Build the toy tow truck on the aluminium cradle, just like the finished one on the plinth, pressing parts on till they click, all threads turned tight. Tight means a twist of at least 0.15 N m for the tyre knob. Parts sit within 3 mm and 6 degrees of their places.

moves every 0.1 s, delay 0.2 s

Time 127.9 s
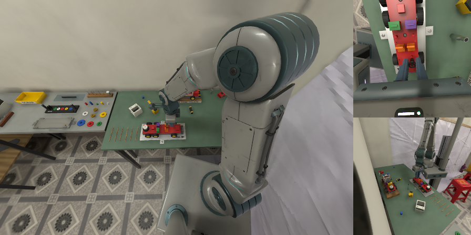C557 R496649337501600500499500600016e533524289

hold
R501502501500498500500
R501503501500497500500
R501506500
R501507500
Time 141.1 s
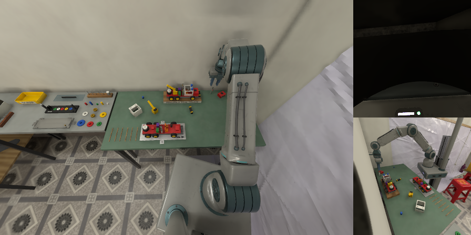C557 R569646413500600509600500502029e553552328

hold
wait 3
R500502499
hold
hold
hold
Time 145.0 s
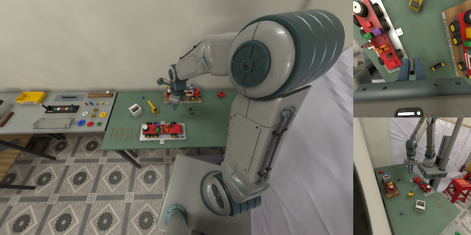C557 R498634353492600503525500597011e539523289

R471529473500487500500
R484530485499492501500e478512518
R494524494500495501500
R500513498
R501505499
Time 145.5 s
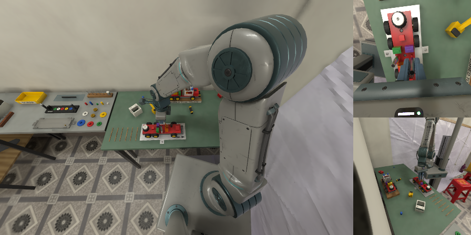C557 R482646339491600500500500600011e531524289

hold
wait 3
R502500500
R502500501
hold
hold
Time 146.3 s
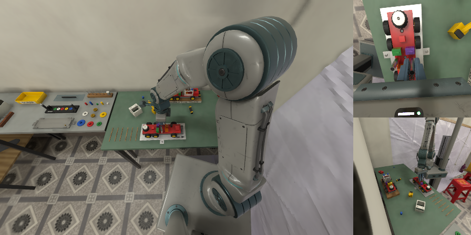C557 R482648338491600501499499600011e530525291

hold
R501502499
R501504499
R501506500499500500500
R501507500
R501509500
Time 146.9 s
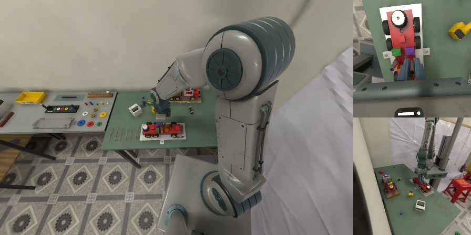C557 R482649338491600501499499600011e530525292

R501511499
R502513500
R501511500
hold
R502509500
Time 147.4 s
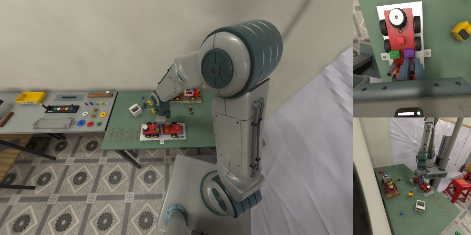C557 R481652339491600500499500600011e528527295

hold
hold
R502505500
R502502500
R502501500
R502501500500500500516
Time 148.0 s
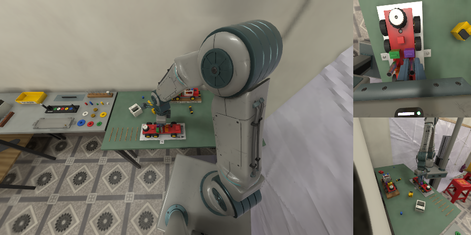C557 R481652339491600500499500600011e528527295

hold
hold
hold
R500498499
R501487499
R501472500
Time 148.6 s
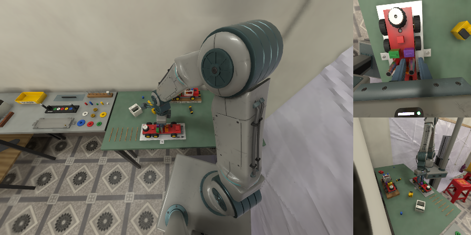C557 R482652339491600500499500600027e529527295

R501455500
R499445501500502500500
R493447506500505499500
R484457513500509499500
R470472522500514498500
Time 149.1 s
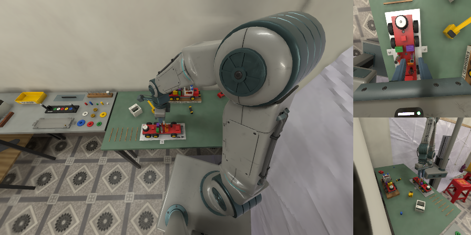C557 R481635339491600500500500600027e534522285

R458484529499517498540
R450497534499520498540
R449507536499523498529
R450515535500524498500
R452523533500524498500
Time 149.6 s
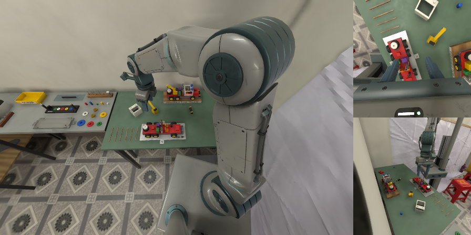C557 R464621351494600501525500597067e526526290

R457534529499522498500
R464543525499521499500
R475548518500517499500
R485548511500513500500e467543515
R494538504500508500500e476532510
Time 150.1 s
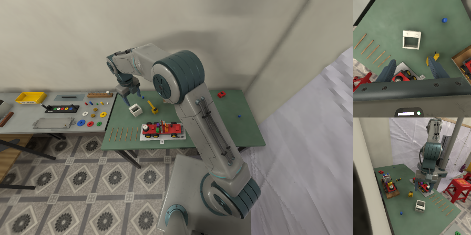C557 R442632366499600501558500581074e504547307

R499526501500504500500
R501513500
hold
hold
hold
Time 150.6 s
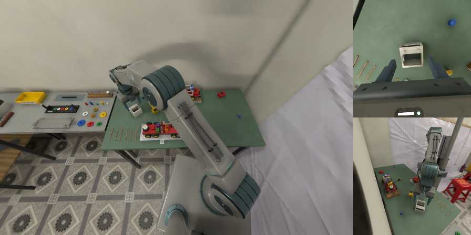C557 R436651370500600500572500570074e496558311

hold
hold
R501500498
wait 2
R502501499
hold
R502502499
R501510500
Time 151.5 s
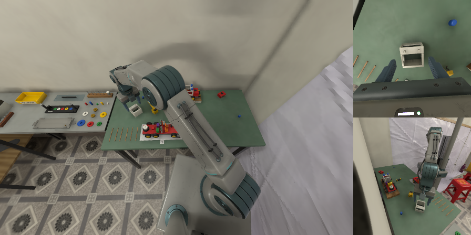C557 R436651370500600500571500570074e496557311

R501519500500501500500
R501525500
R502525499
R502521499
R502517499
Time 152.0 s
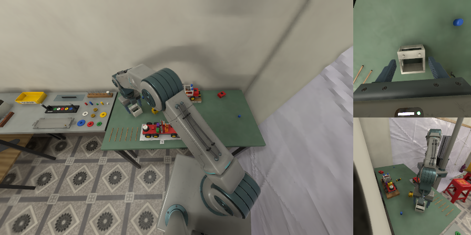C557 R436659370500600500572500569074e495560312

R501511500
R501506500500500501460
R501503499500500501460
R502501499500500500460
hold
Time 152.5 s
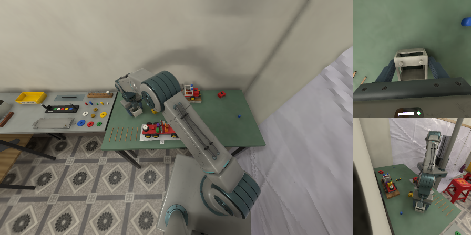C557 R436665370500600500572500569074e494564314

hold
R501501499500500500490
R501498499500500500490
R502488499500503500490
R504474498500508500500
R511458493500519500500
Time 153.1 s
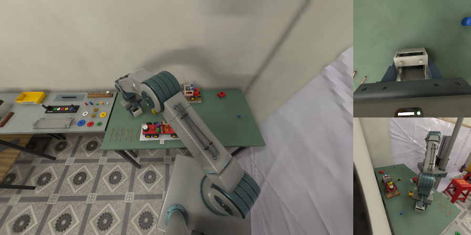C557 R436665370500600500572500569057e494564314

R519449488500529500500
R529452482500537500500
R535461478500541500500
R538472476500543500500
R539478476500544500500
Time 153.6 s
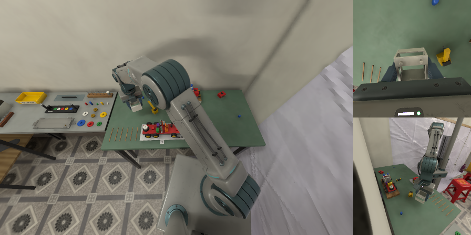C557 R441647367500600500590500544057e500548305

R539482476499544499500
R538483476499543499500
R538484476500543500500
R539484476500543500500
R540484475500544500500
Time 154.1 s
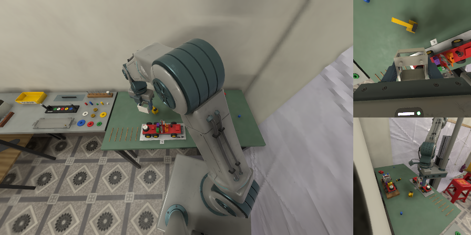C557 R462633353500600500592500461057e510531289

R542486474499543499500
R543492474500540499500
R541500475500536500500
R533513480500529500500
R524524486500522500500
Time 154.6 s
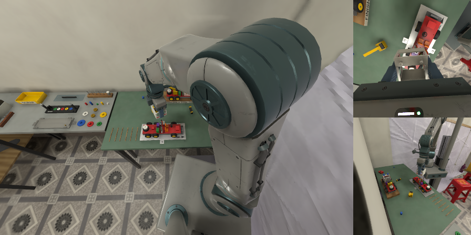C557 R482626340500600501539501408057e524521274

R513537492500515499500e477509509
R507542496500511500500e467513515
R502537498e469514516
R502525500500502500500
R502512500
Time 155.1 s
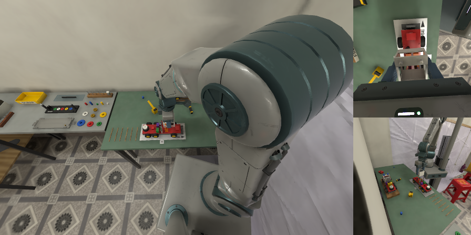C557 R492637334500600501505501400057e523521273

R501504500
hold
hold
R498503500
R496506500500500501500
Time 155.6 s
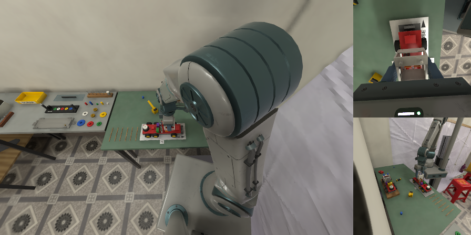C557 R493645333500600500501500400057e520523276

R496510500
R499513499
R501515499
R502514500
R501512500
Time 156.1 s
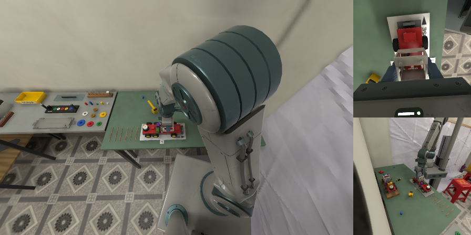C557 R491649333499600500501500400057e517524278

R501509500
R501508500
R501509499
R501509499
R501511499
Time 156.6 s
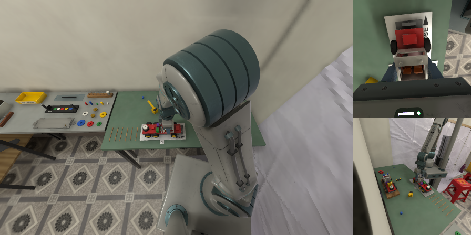C557 R491654334499600501501501400057e514526281

R501512499
hold
hold
R501507499
R501503499
R501502499
